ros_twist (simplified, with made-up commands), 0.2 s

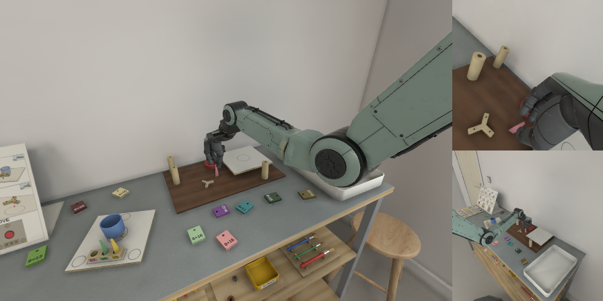R 745 127 78, 0 0 -100, 99 15 0, 20, tips 20 37 148, 31 76 150, 9 76 150, -13 48 79. Base. Camera 77 376 500, 81 -36 -46, -43 -90 -5

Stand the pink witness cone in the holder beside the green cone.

twist: {linear: {x: 0.001, y: -0.001, z: -0.104}, angular: {x: 0.00, y: 0.00, z: 0.00}}
gripper: {position: 0.020}
thumb: {thumb_x: 0.000, thumb_y: 0.000, thumb_z: 0.000}
index: {index_x: 0.000, index_y: 0.000, index_z: 0.000}
middle: {middle_x: 0.000, middle_y: 0.000, middle_z: 0.000}
ring: {ring_x: 0.000, ring_y: 0.000, ring_z: 0.000}
cmd_vel: {linear: {x: 0.000, y: 0.000}, angular: {z: 0.00}}
